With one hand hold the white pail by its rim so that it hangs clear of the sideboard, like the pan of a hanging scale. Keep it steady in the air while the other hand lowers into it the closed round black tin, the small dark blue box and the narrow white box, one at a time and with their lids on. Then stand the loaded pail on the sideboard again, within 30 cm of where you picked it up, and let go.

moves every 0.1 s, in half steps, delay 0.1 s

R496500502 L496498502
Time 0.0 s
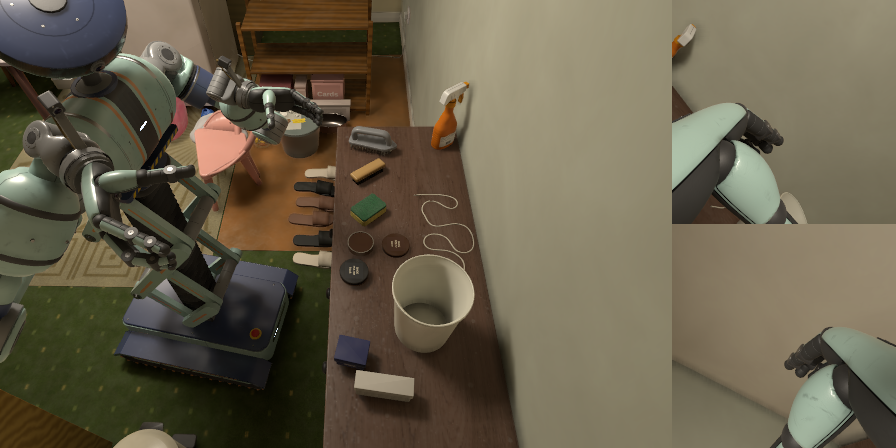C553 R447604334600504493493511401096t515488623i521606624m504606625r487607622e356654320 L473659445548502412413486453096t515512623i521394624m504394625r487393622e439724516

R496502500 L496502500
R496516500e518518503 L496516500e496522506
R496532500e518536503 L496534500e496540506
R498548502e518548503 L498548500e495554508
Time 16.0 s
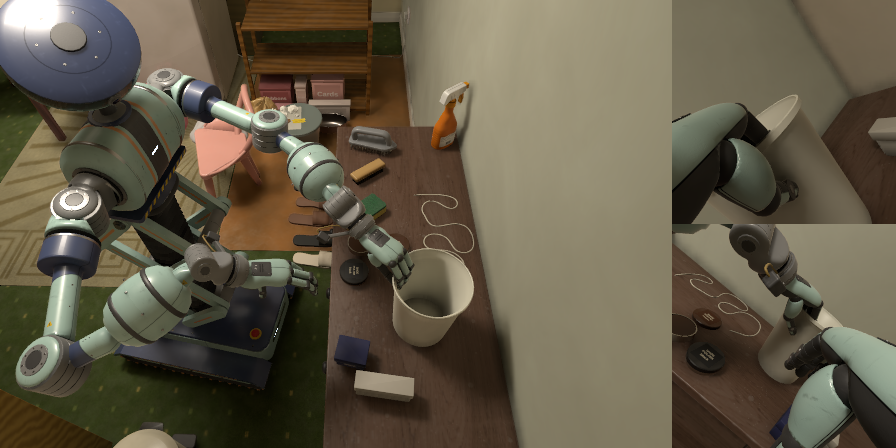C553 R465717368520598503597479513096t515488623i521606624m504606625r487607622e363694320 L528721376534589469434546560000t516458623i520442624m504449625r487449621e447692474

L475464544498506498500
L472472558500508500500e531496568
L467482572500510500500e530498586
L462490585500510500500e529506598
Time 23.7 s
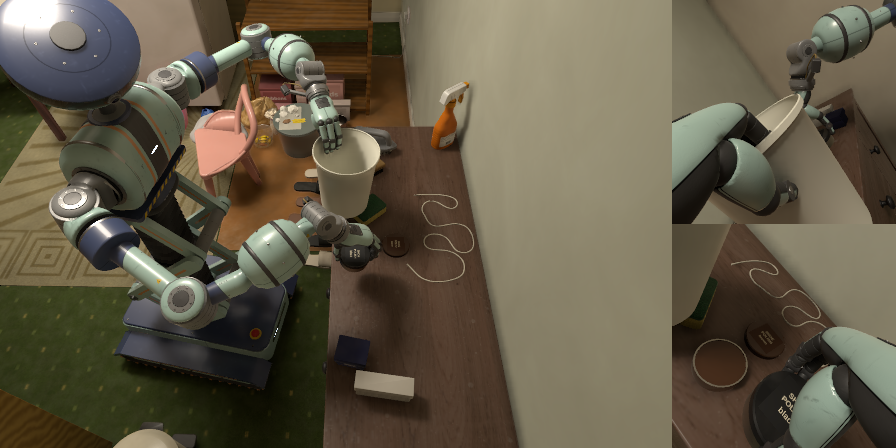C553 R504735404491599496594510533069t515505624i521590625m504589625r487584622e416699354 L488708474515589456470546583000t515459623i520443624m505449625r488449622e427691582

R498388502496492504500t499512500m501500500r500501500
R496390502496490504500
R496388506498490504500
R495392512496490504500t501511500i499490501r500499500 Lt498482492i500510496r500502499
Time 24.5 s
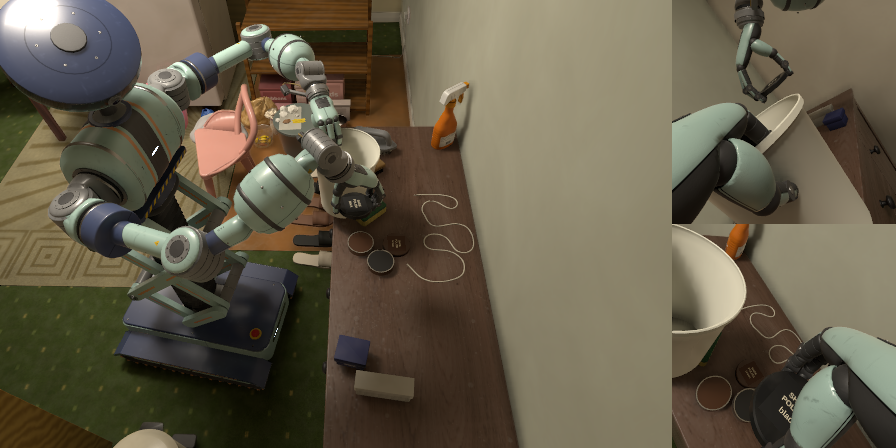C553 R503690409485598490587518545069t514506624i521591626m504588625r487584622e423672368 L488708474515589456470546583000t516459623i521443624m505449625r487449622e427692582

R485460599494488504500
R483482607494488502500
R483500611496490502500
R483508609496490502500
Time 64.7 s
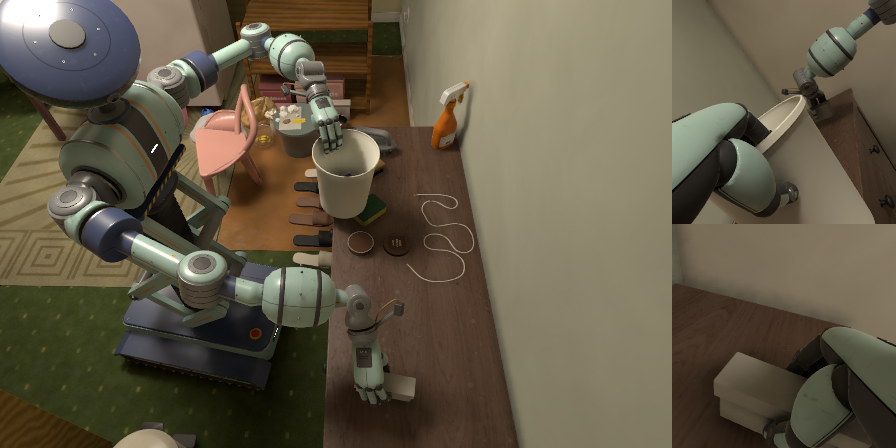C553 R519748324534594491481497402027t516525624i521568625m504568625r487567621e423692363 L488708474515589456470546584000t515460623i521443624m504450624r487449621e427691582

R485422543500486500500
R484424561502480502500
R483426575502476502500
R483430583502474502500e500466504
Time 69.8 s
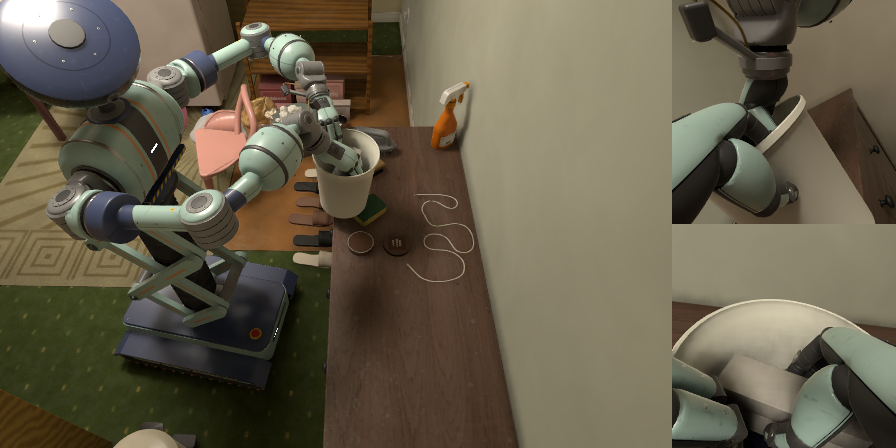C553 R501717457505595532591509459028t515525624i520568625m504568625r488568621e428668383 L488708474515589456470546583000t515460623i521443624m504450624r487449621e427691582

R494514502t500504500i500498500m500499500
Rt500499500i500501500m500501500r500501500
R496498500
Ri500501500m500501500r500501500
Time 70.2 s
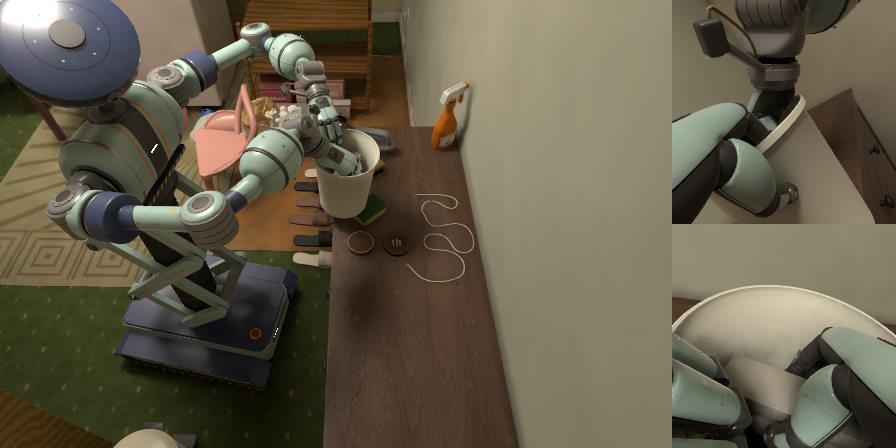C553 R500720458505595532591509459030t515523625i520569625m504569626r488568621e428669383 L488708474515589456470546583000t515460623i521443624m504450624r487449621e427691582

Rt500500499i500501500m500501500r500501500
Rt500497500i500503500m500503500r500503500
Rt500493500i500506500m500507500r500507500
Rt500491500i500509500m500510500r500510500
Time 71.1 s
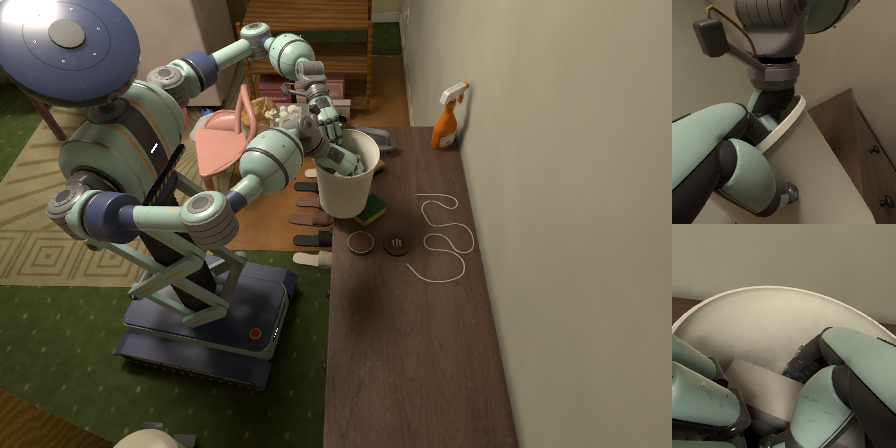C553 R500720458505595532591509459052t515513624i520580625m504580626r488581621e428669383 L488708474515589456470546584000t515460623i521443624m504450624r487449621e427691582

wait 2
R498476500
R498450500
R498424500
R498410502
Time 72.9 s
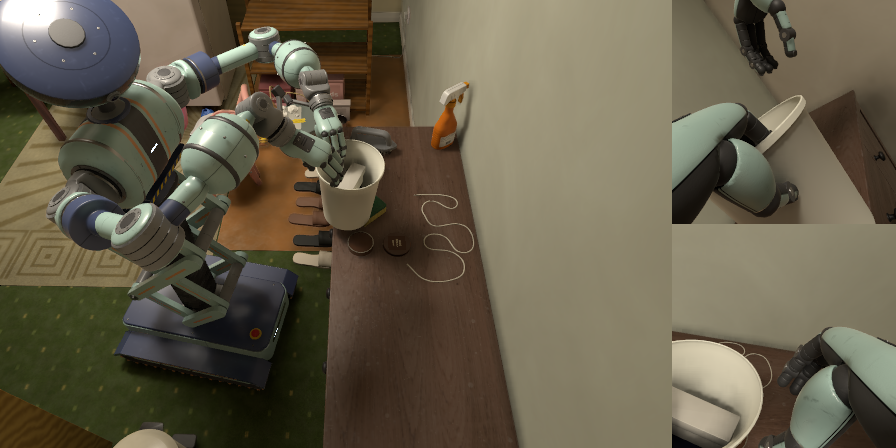C553 R486684423515598516590493456052t515513624i521580625m504580626r488581621e409651358 L491709461515588456471547583000t515460624i521443624m504450624r487449621e436690574

R454488407487502493500e452516439 L516498413
R454488405486502493500e448518441 L516498413498498496500
R452490405486502495500e446520445 L516500413498498496500
R454490405488502495500e444524448 L516498413
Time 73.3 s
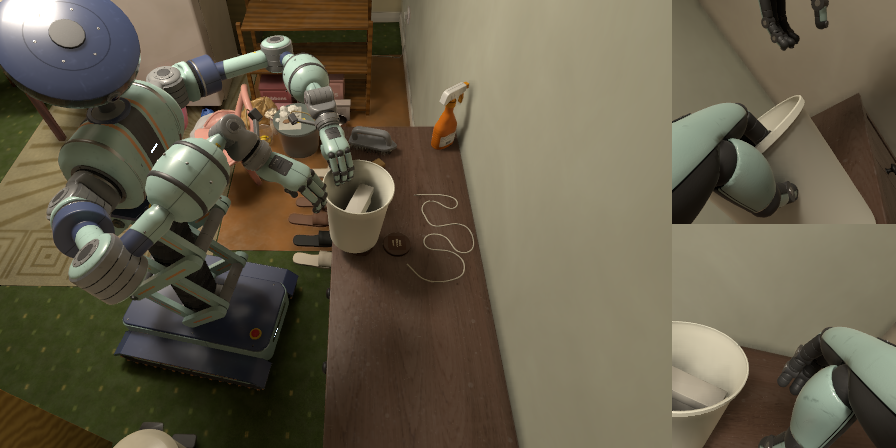C553 R477682402520598507589485456052t515513624i521580625m504580626r488581621e396652343 L496709442516588455471548583000t515460623i520443624m504450625r487449622e447689559

R454490407487502493500e443528450 L516498413498500496500
R454488407487502493500e441530454 L514500413498500494500
R452488407486502493500e439532458 L514500415
R454490407486502493500e437534462 L513502417496500496500
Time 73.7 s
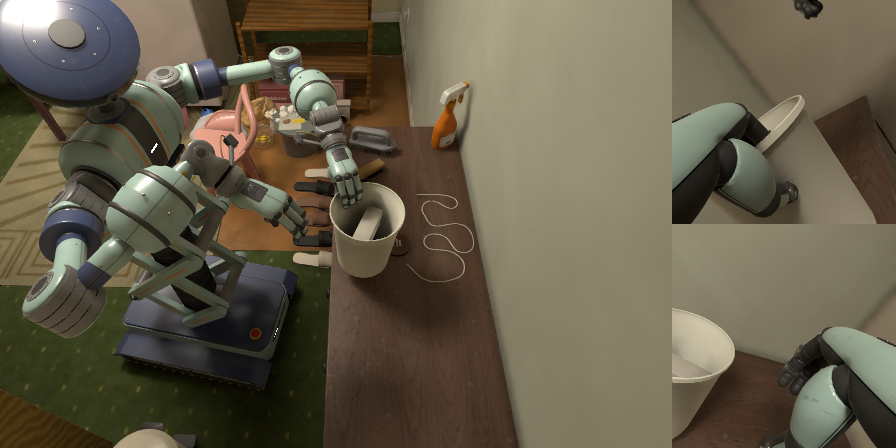C553 R468680382525597498587476457052t515513624i521580625m504580626r488581621e380657331 L501710424517587455472548583000t515460623i520443624m504450625r487449622e454689542

R454490409488502495500 L509512431
R458490415490502495500 L507522447
R466490434490502495500 L502530468
R475494454492502497500 L497532482
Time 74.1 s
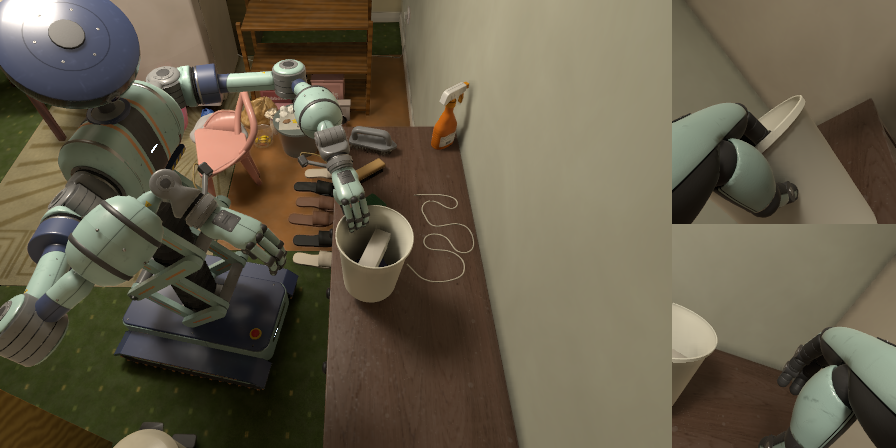C553 R459679362529595489585469458052t515513624i521580625m504580626r488581621e364664323 L504713408518587454472550582000t515460623i520443624m504450625r487449622e457690527

R484494477 L496532494
L494528500
L492516503
hold
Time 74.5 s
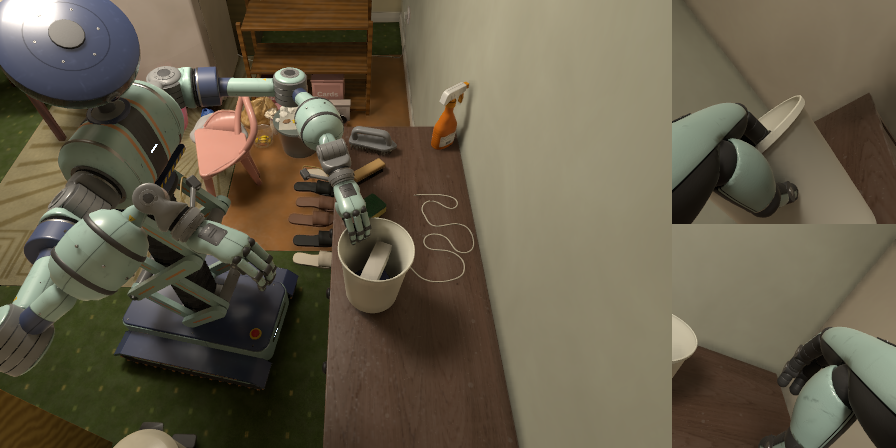C553 R456678355531594485584466459052t515513624i521580625m504580626r488581621e359668321 L505720406518587454472550582000t515460623i520443624m504450625r487449622e457694524

R496498502
hold
hold
L494496500
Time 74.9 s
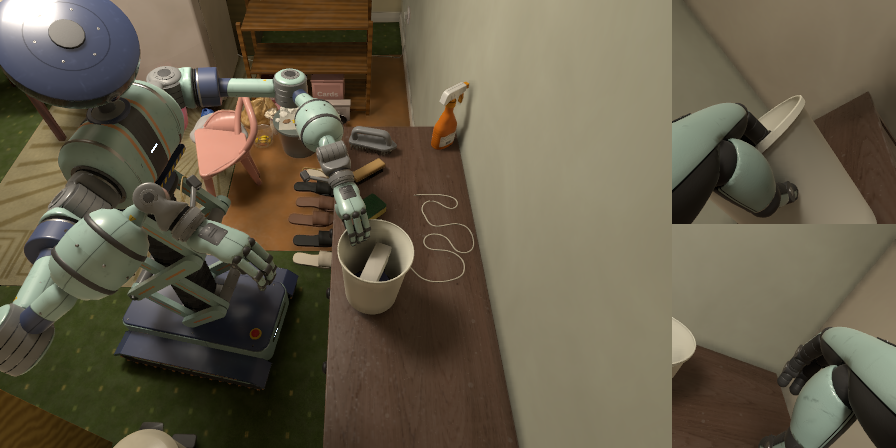C553 R456678355531594485584466459052t515513624i521580625m504580626r488581621e359667322 L505721406518587454472550582000t515460623i520443624m504450625r487449622e457695524

hold
hold
hold
L492498503
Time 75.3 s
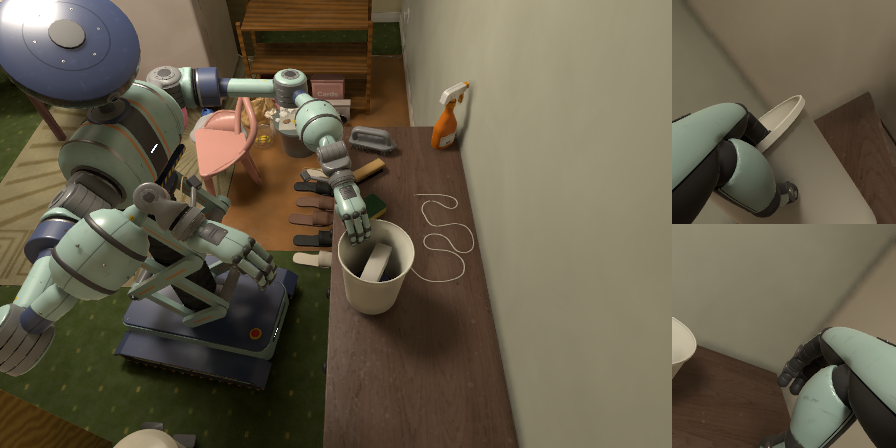C553 R456678355531594485584466459052t515513624i521580625m504580626r488581621e359667322 L505721406518587454472550582000t515460623i520443624m504450625r487449622e457695524

L492502503
L492506503
L492506503
L492504503t497481492i500509497r501502499
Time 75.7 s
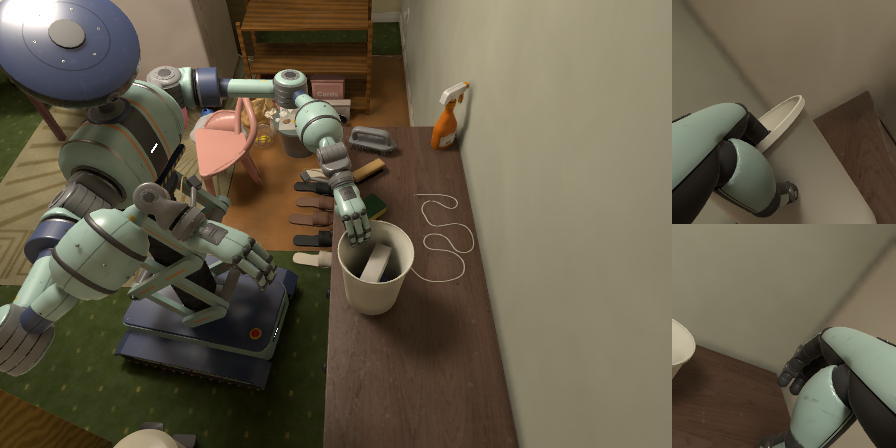C553 R456678355531594485584466459052t515513624i521580625m504580626r488581621e359667322 L505723406518587454472550582000t515460623i520443624m504450625r487449622e457696524

L492506503
R498498502 L494508500
R496500500 L494496502r500503498
hold
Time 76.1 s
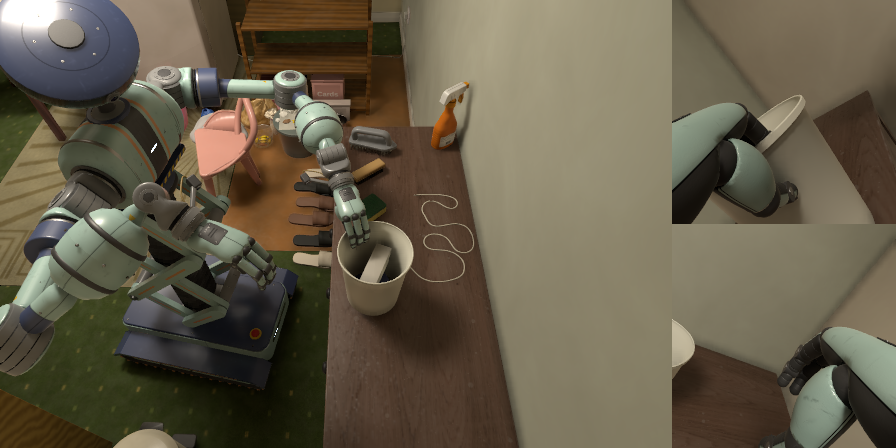C553 R456678356531594485584466459052t515513624i521580625m504580626r488581621e359667322 L505723406519586453473550582000t515459623i520443624m504450625r488449622e457697524

L494496500
hold
R496496502
hold
L492498501t498484494i500507498m501508496r501502499
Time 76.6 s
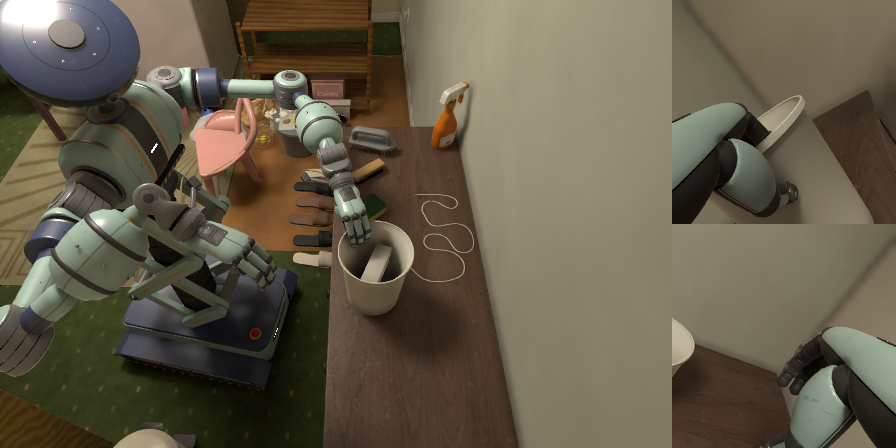C553 R456678355531594485584466459052t515513624i521580625m504580626r488581621e359668321 L505723406518587454472550582000t515460623i520443624m504450625r487450621e457696524

Lt499494498i500503499m500503498r500501500
Lt500501500i500499500m499500500r500499500
Lm500499500
Lt500501500i500499500m500499500
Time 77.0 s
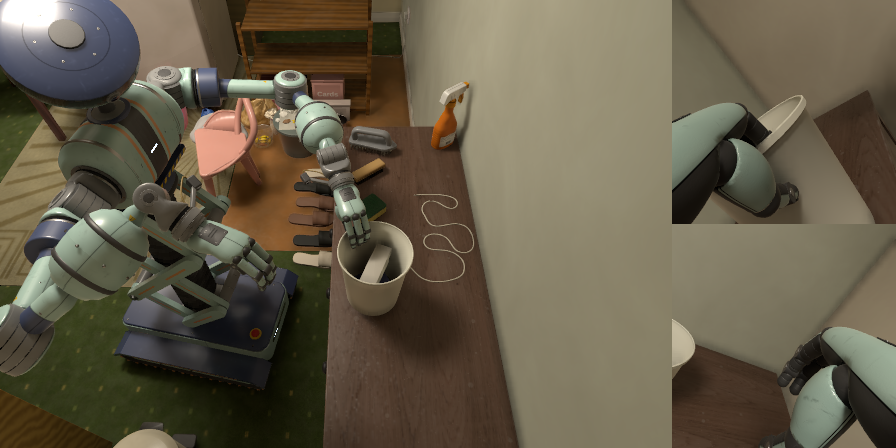C553 R456678355531594485584466459052t515513624i521580625m504580626r488581621e359668321 L505723406518587453472550582001t515461624i520442624m504449625r487448622e457696524

Li500499500r500499500
Lt499502500i500497500m500498499r500497500
Lt499508500i500492500m500491499r500495499
L494500502502500500500t499513500i500488501m500485500r500485500
Lm500486501r500487500
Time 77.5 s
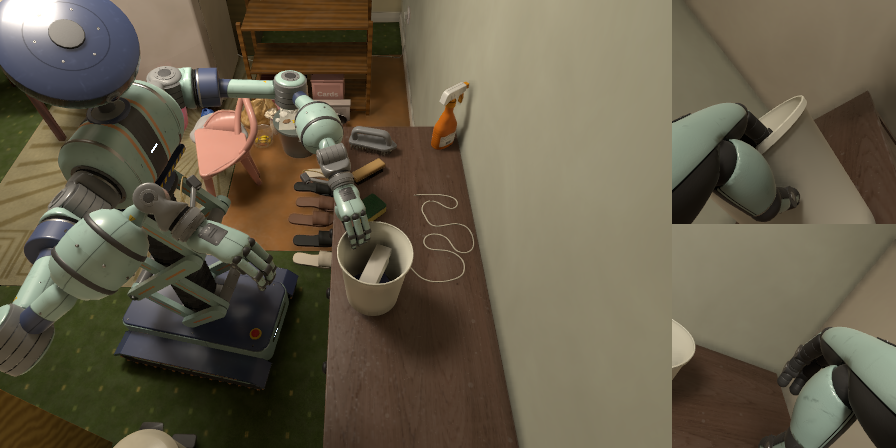C553 R456678355531594485584466459052t515513624i521580625m504580626r488581621e359668321 L505723406519586453473550582011t515466624i520436624m504443624r487444621e457697524

L494498500r500489501
Li501499500
L492494501t501501501
L492480503t501504501i500496500m500496500r500495500
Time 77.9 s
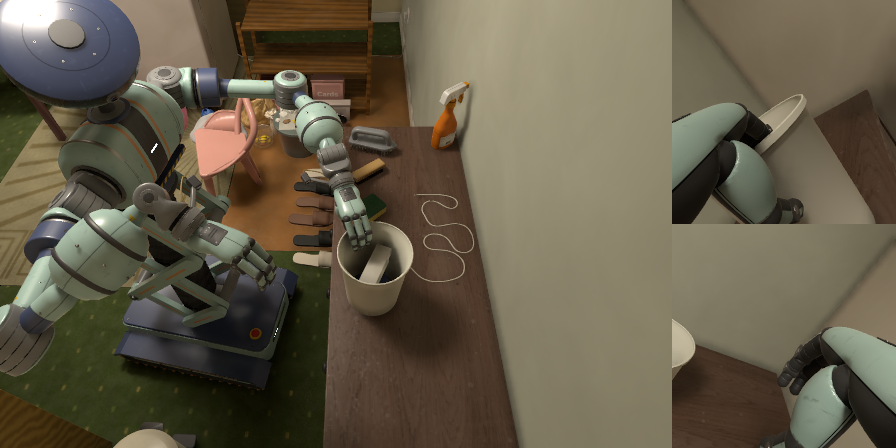C553 R456678355531594485584466459052t515513624i521580625m504580626r488581621e359668321 L505723406518587454473550582030t514475624i521429625m504431625r487431622e457696524

L492460505t501507500i500493500m500493500r500492500
L492438505t500510500i500490500m500490500r500490500
L492424507t500509500m500492500r500492500
L492416507i500497500m500495500
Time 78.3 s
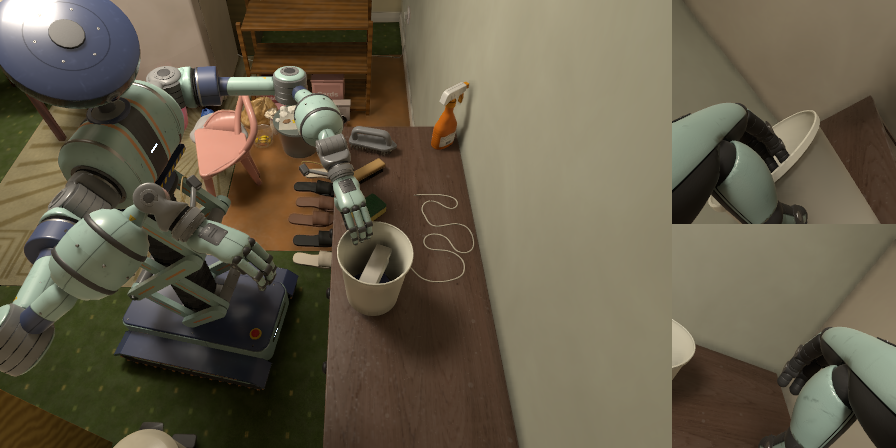C553 R456678355531594485584466459052t515513624i521580625m504580626r488581621e359668321 L504714406518587454473550582046t515483624i521421625m504423625r487422622e457693525

Re518500503 L491418509e501466488
L483422519i500501500
L476424532
L467436548
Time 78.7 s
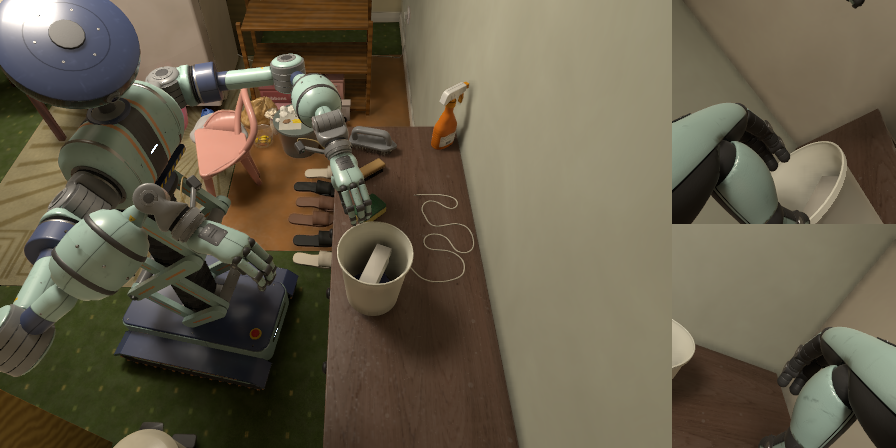C553 R456678355531594485584466459052t515513624i521580625m504580626r488581621e359668321 L503697409518587454473550582052t515487625i521420625m504420625r487419622e457684526

L460450559
L463466553
L472476538
L483488521500500500500
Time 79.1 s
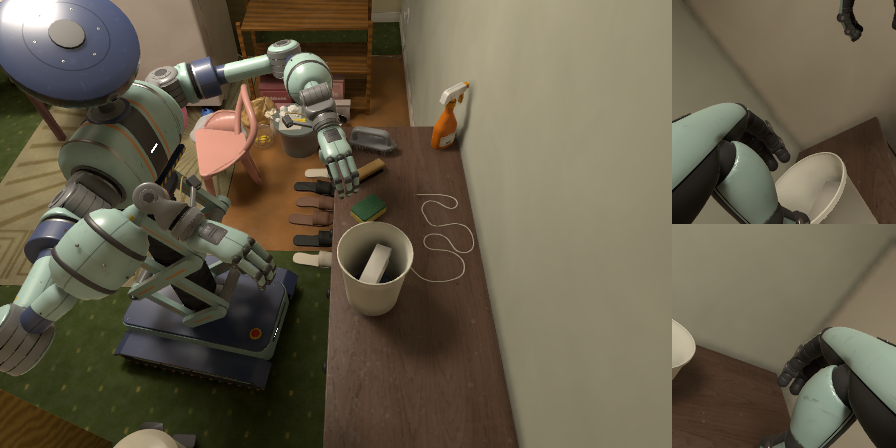C553 R456678356531594485584466459052t515513624i521580625m504580626r488581621e359668321 L496688420519587454473550582052t515487625i521420625m504420625r487419622e455679537

hold
hold
hold
hold
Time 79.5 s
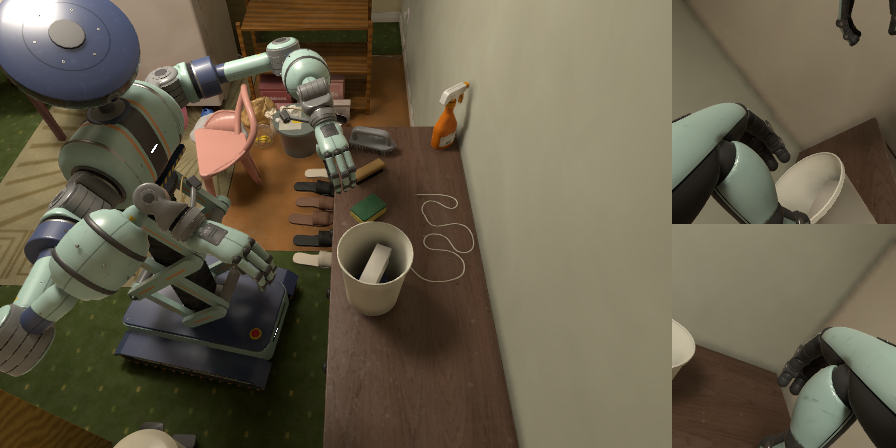C553 R456678355531594485584466459052t515513624i521580625m504580626r488581621e359668321 L495687422519586454473550582052t515487625i521420625m504420625r487419622e454679540

hold
L494500500
hold
hold
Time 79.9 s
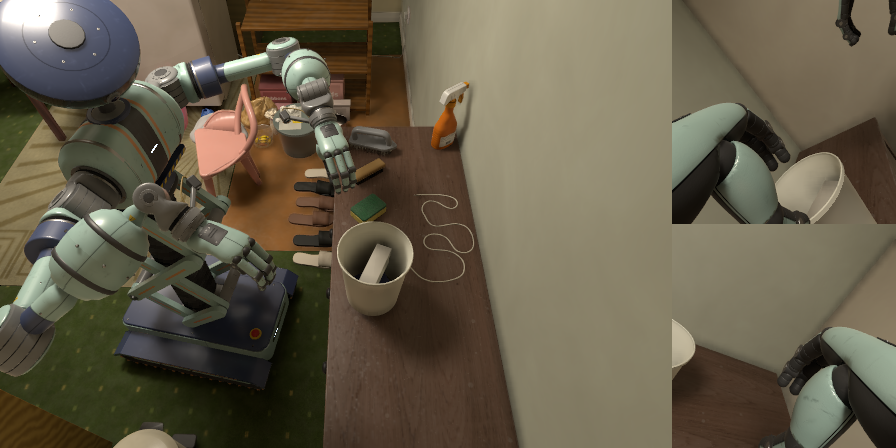C553 R456678355531594485584466459052t515513624i521580625m504580626r488581621e359668321 L495687421519587454473550582052t515487625i521420625m504420625r487419622e454679540

hold
hold
hold
hold
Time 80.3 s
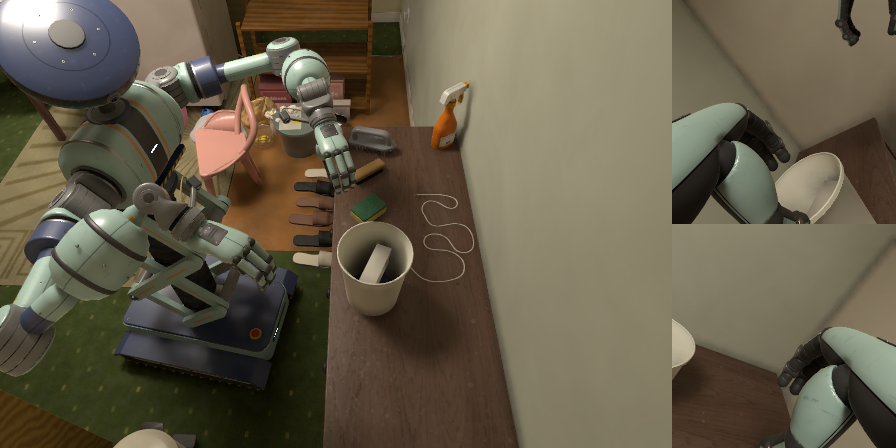C553 R456678355531594485584466459052t515513624i521580625m504580626r488581621e359668321 L495687421519587454473550582052t515487625i521420625m504420625r487419622e454679540

done
